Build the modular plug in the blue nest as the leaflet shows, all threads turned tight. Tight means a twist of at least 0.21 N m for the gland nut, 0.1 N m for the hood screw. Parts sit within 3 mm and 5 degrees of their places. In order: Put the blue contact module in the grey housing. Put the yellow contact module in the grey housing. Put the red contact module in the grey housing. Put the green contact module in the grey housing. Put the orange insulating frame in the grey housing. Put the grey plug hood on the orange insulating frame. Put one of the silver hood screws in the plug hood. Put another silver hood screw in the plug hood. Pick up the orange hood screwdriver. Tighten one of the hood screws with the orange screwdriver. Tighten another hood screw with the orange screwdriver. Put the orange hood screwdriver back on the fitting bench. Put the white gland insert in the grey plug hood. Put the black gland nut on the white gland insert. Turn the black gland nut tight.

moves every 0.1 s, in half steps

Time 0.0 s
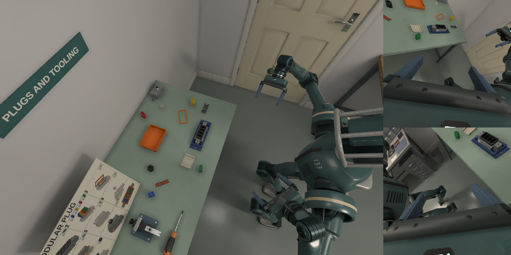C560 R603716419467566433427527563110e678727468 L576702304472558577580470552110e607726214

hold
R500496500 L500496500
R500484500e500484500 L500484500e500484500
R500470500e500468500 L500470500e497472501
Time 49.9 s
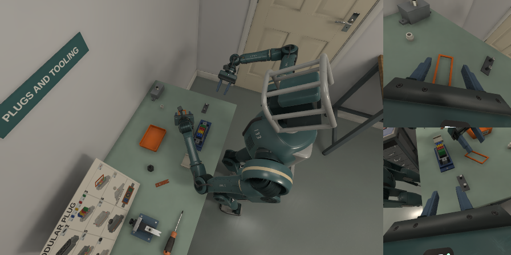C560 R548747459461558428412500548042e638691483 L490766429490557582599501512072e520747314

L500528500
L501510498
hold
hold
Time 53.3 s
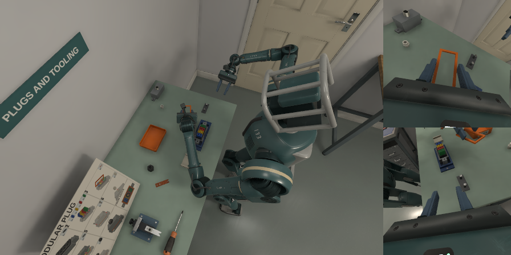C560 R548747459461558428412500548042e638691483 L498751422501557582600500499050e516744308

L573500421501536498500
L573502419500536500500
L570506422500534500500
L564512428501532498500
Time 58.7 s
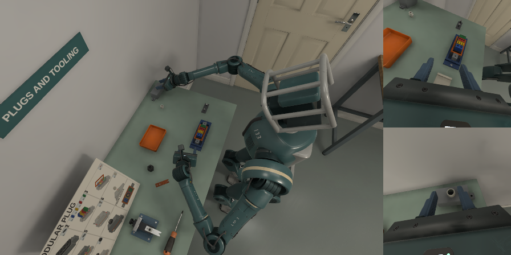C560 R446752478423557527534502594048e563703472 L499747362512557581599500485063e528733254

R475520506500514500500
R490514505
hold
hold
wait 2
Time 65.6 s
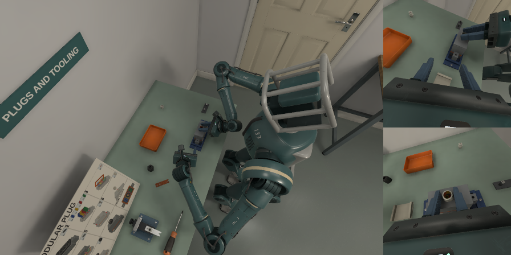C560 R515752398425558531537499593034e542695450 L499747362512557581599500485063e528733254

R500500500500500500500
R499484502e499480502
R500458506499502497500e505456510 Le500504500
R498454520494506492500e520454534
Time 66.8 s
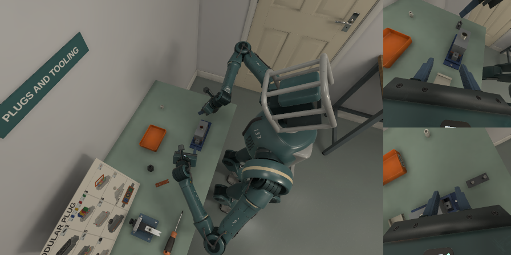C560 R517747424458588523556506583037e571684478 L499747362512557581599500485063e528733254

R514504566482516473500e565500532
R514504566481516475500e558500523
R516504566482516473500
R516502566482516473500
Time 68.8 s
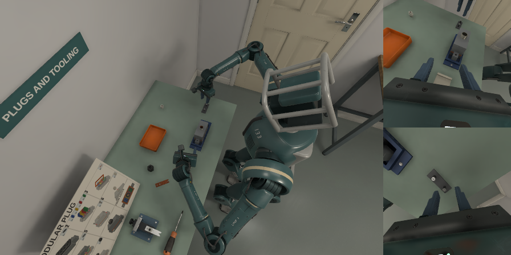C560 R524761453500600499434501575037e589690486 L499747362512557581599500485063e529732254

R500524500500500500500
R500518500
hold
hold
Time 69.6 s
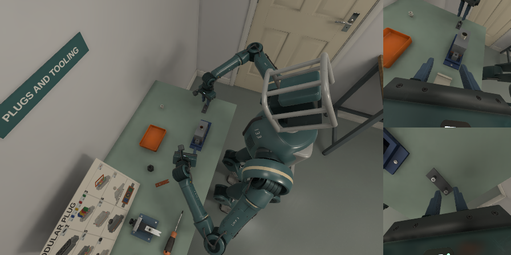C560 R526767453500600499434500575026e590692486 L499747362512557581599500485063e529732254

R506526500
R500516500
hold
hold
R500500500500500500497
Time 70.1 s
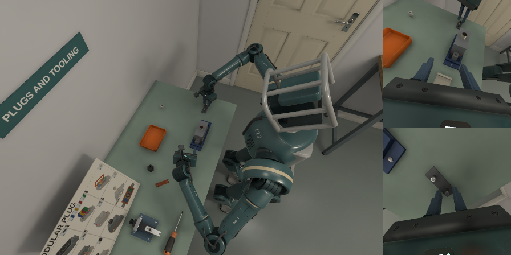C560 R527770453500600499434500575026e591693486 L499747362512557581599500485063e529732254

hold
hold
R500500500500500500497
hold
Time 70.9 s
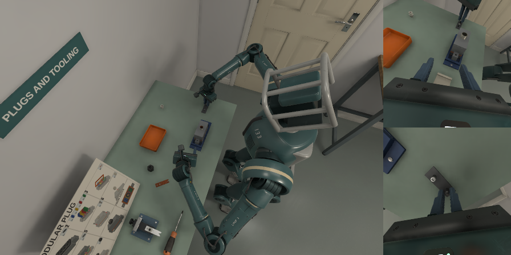C560 R527770453500600499434501575014e591693486 L499747362512557581599500485063e529732254

R500500500500500500497
hold
R500500500500500500497
hold
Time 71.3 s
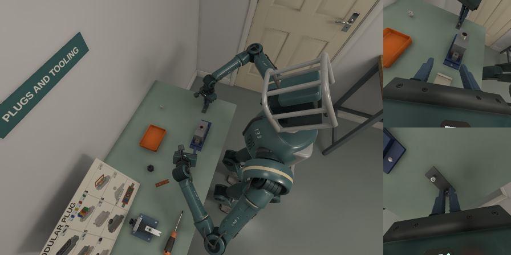C560 R527770453500600499434501575010e591693486 L499747362512557581599500485063e529732254

hold
R500498500
R500492500
R500482500
R498472499
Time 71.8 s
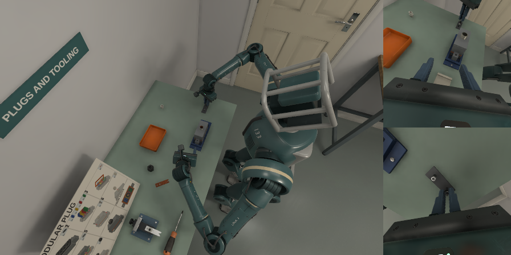C560 R527768453500600499434500575010e591693486 L499747362512557581599500485063e529732254

R499470496
R499472483500494500500
R497470463500486500500e482482496 Le498500499
R494472435500478500500
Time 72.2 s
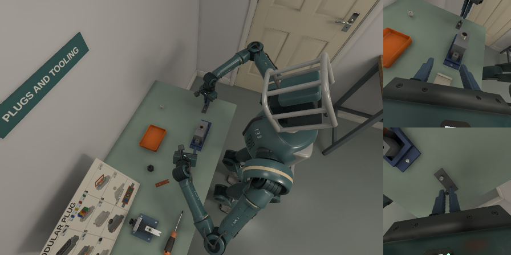C560 R526762447500600499429500570010e590690486 L499747362512558581599500485063e528732254

R492478411500470500500 L500500500
R491484400500466500500
R491484400500464500500
R490484402500464500500e426488463
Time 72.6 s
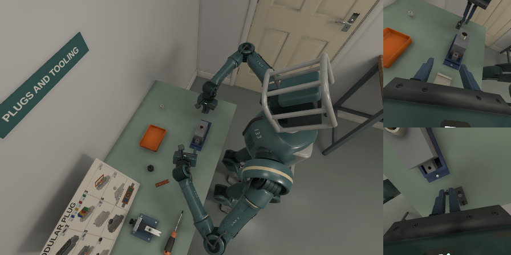C560 R524758426500600500413500550010e576688481 L499747362512557581599500485063e528732254

R491486406500468500500
R495502433500478500500
R497516463498486499500
R499518485
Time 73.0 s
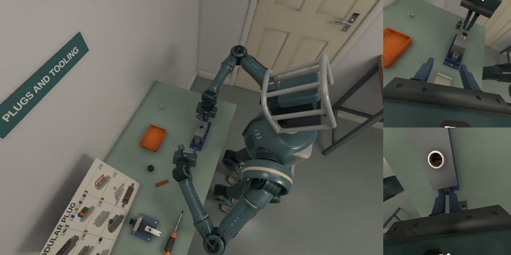C560 R523759413500600499407500536010e565688474 L499747362512557581599500485063e528733254

hold
hold
hold
R500504500
R499508497
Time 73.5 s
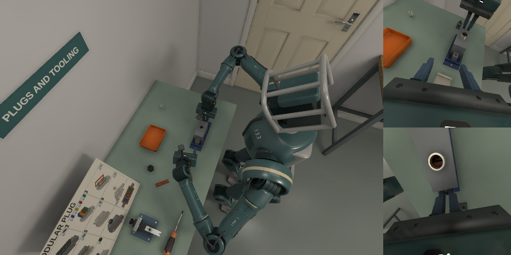C560 R523759413500600499407500536010e564689474 L499747362512557581599500485063e528733254

R499512497
R498512499
R498514499
R498516499
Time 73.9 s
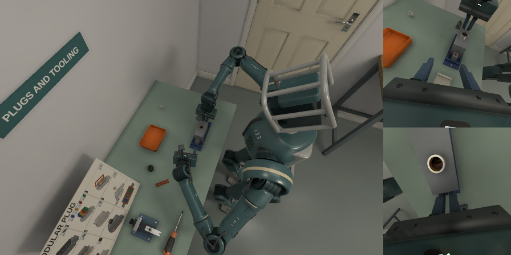C560 R523761412500600499407500536010e564690474 L499747362512557581599500485063e528733254

R501516503
hold
R503510505
hold
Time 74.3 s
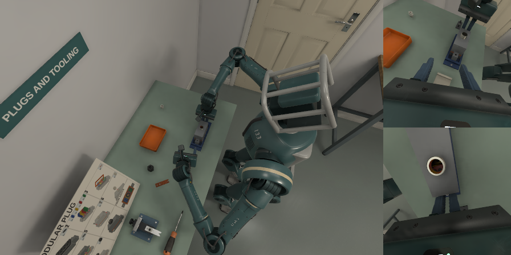C560 R522762412500600499407500536010e563690473 L499747362512557581599500485063e528733254

R503506505
R503492505503500499500
R501480504
R499480502
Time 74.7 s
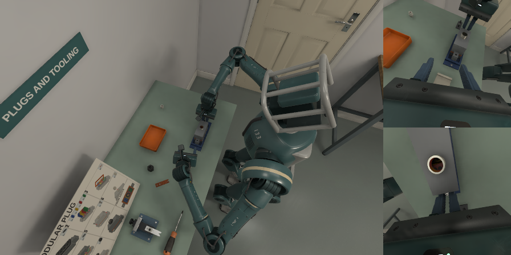C560 R523760413500600499407500536010e564689474 L499747362512557581599500485063e528733254

hold
hold
hold
R498504493
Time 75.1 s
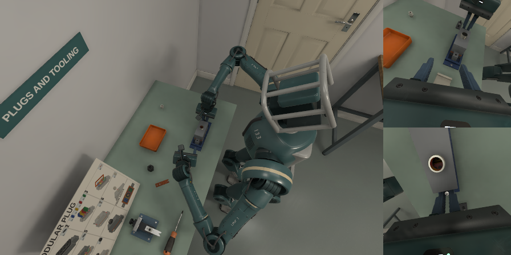C560 R523759413500600500407500536010e564689474 L499747362512557581599500485063e528733254

R496510488500502500500
R496516492
R499516497
R501514503
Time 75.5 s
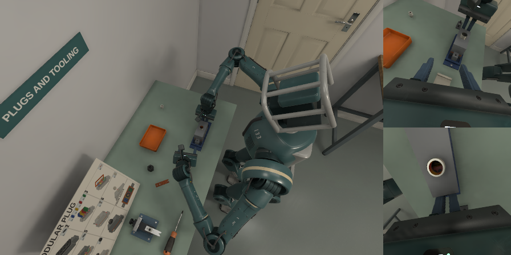C560 R522761412500600500407500537010e562690473 L499747362512557581599500485063e528733254

R503512505
R502514507501500498500
hold
hold
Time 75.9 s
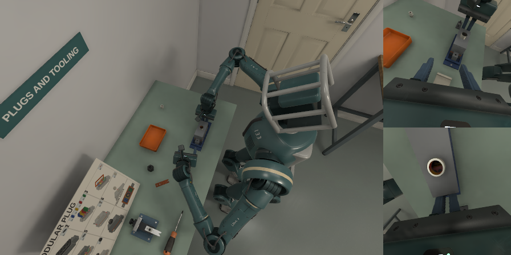C560 R522762412500600499407501537010e563690473 L499747362512557581599500485063e528733254

R502498507
R502486507
R501484503
R501490498
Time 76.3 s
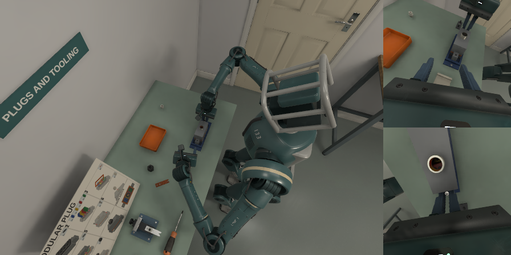C560 R523759412501600499407501537010e563689474 L499747362512557581599500485063e528733254

hold
hold
R496506494
R494510487499498502500
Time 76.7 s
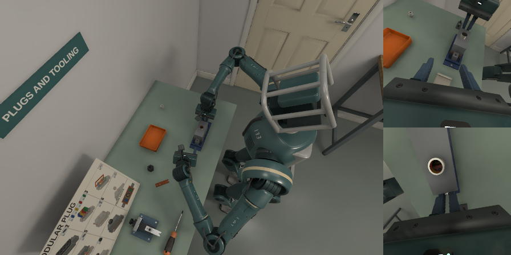C560 R522760412501600500407501537010e563689473 L499747362512557581599500485063e528733254

R497514491
R500516494e494502494
R500516500
R503512505
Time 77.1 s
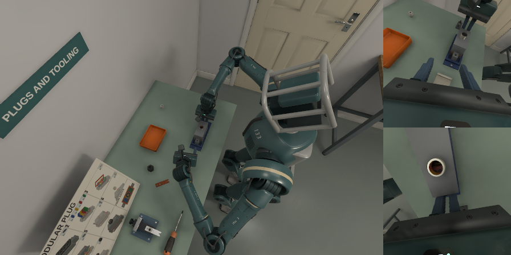C560 R522762412500600499407500536010e562689473 L499747362512557581599500485063e528733254

R503514505
hold
hold
R503498505
R503486505
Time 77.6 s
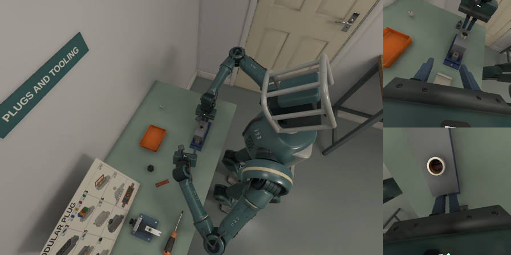C560 R523761412500600499407501536010e563689473 L499748362512557581599500485063e528733254

R499482502
hold
hold
hold
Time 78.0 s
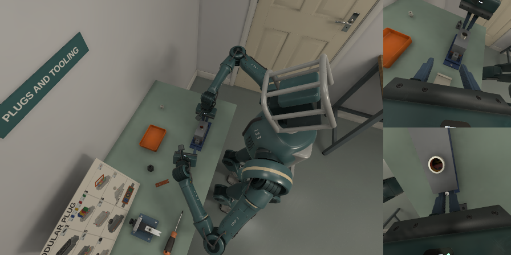C560 R522759412500600499407500536010e563688473 L499747362512557581599500485063e528733254

R501498503493500502500
R501496504485500506500
R502494507481500506500
R503494505480500508500
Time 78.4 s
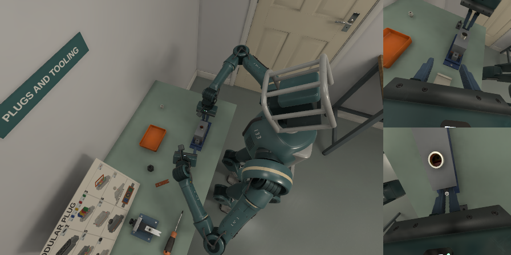C560 R523758413496599489407500536010e569689477 L499747362512557581599500485063e528733254

R503494505479500508500
R503494505479500508500
R503492505479500508500
R502492507480500508500
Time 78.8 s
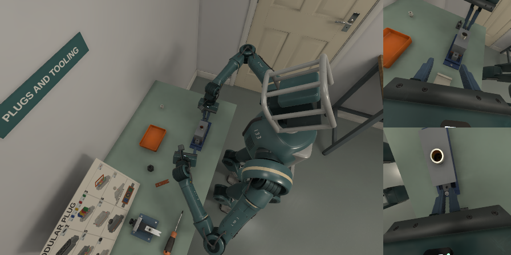C560 R523756415490596474407500536010e579692482 L499747362512557581599500485063e528733254

R502494507480500508500
R503494505481500506500
R503492505481498506500
R503494505484498505500
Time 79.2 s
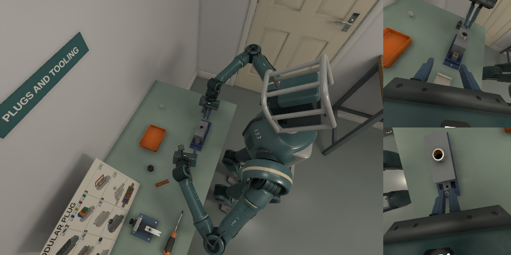C560 R524755416485591461406500535010e588694485 L499747362512557581599500485063e528733254

R501496504491500503500
hold
hold
hold
R498508493505500497500
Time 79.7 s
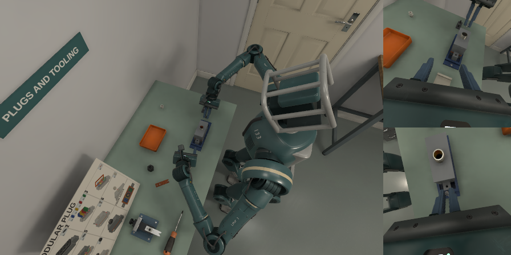C560 R524755417484589458406500535010e590694486 L499747362512557581599500485063e528733254

R494514485509502497500
R493516483512502496500
R495516484512500496500
R496518488
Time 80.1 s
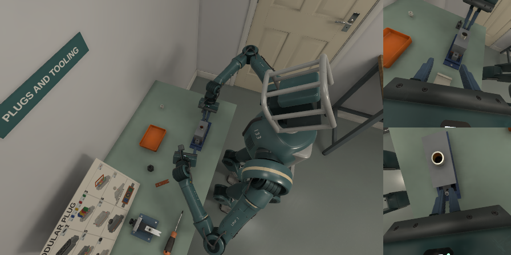C560 R523758413487593465407500536010e583695484 L499747362512557581599500485063e528733254

R498518493504500499500e485498495
hold
hold
R500500500
hold
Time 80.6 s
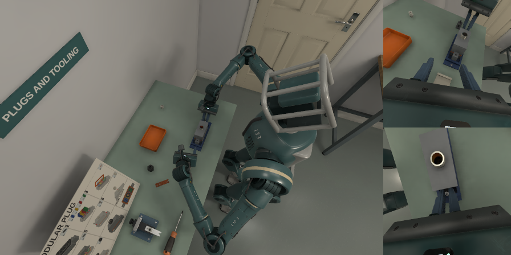C560 R522760412487594467407500536010e581694483 L499747362512557581599500485063e528733254

hold
R500504500
R500508500499500497500
R500512500
R500510500
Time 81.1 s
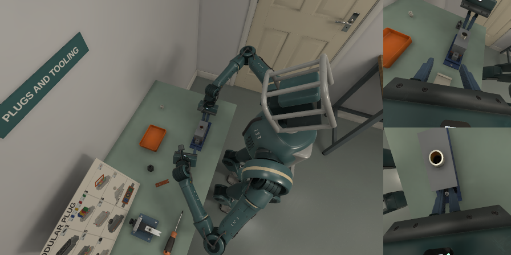C560 R522762412488594467407501536010e580695483 L499747362512557581599500485063e528733254

R500506500
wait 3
R500502500
hold
hold
R500502500500500500516
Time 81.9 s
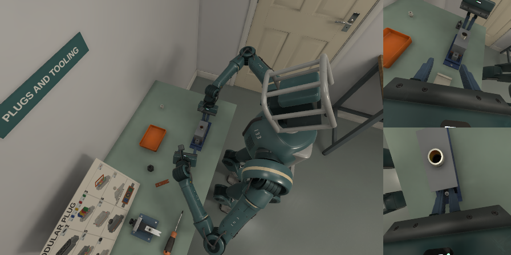C560 R522763412488594467407501536010e580695483 L499747362512557581599500485063e528733254

hold
hold
hold
R500490506503500499500 L497496491
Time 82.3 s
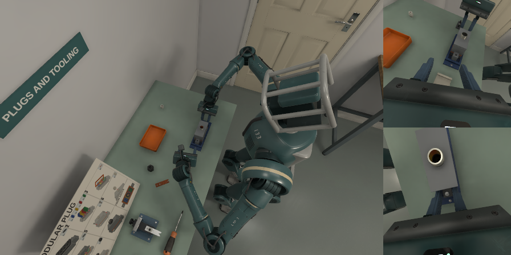C560 R522763412488594467407501536026e580696483 L499747362512557581599500485063e528733254

R501468517505500497500 L492488474
R500470544514498496500 L485490451
R501494580526496492500 L477500429
R502516604533496488500 L474508426
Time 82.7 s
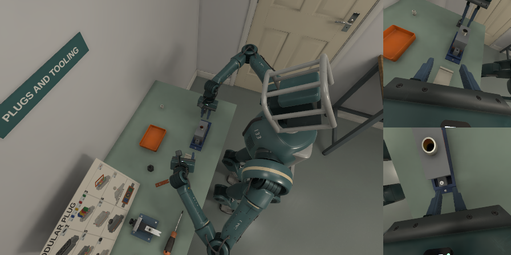C560 R523759422492597477406500535026e582692484 L496746352512558581599500485063e532728247

R503522611536496487500 L478508440
R503526594529496489500e501492503 L487504462
R501530561519496494500e496496499 L495502484
R500524532511498497500
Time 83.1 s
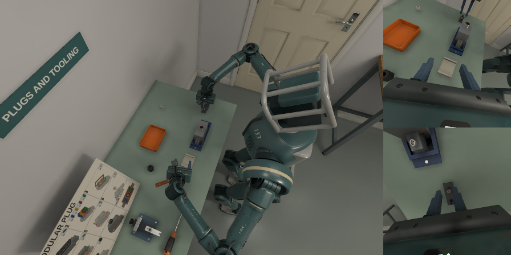C560 R523764441500600496405501532026e583691484 L493747343512558581599500485063e535724243

R500512513
hold
hold
R501500498
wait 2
